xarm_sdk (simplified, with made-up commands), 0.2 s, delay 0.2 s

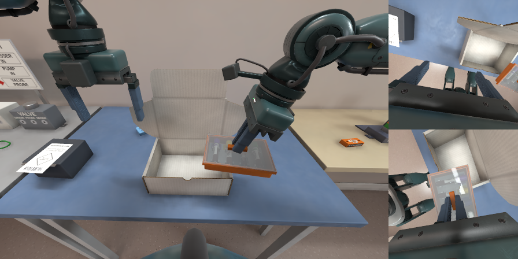R 349 -100 1033, 5 29 -96, 98 -18 0, 11. L 377 178 1094, 0 0 -100, 0 -100 0, 110. Base. Head 0 37. Camera 116 0 1251, 80 0 -60, 0 -100 0
right.set_servo_cartesian([348.6, -99.7, 1032.8, -179.8, -17.0, 79.8])
right.set_gripper_position(85)
left.set_servo_cartesian([376.7, 178.0, 1093.9, -180.0, -0.1, 0.0])
left.set_gripper_position(850)
base.move(0.0, 0.0, 0.0)
head.move(0.1, 37.2)

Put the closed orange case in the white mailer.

right.set_servo_cartesian([380.1, -3.7, 1013.8, -179.5, -17.8, 86.6])
right.set_gripper_position(58)
left.set_servo_cartesian([376.4, 178.0, 1093.8, -180.0, -0.1, 0.0])
base.move(0.0, 0.1, 0.0)
